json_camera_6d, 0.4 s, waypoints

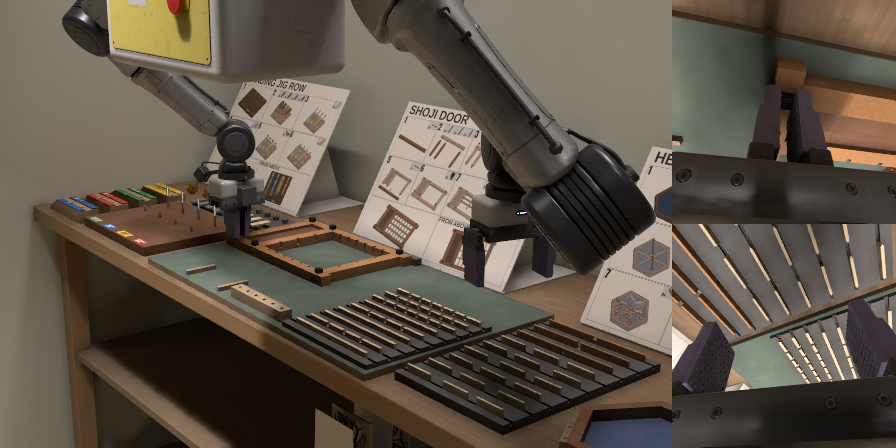R 232 62 1362, 1 96 27, -93 10 -35, 94. L -189 10 1949, 0 96 27, 80 -16 58, 10. Base. Camera 581, -1 -96 -27
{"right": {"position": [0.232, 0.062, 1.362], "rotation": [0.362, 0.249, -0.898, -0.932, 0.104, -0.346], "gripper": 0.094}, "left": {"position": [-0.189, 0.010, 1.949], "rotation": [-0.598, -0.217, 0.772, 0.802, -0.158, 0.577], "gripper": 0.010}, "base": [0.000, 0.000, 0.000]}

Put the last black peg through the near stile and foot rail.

{"right": {"position": [0.232, 0.062, 1.362], "rotation": [0.362, 0.250, -0.898, -0.932, 0.104, -0.347], "gripper": 0.094}, "left": {"position": [-0.189, 0.013, 1.950], "rotation": [-0.598, -0.217, 0.771, 0.801, -0.159, 0.577], "gripper": 0.025}, "base": [0.000, 0.000, 0.000]}
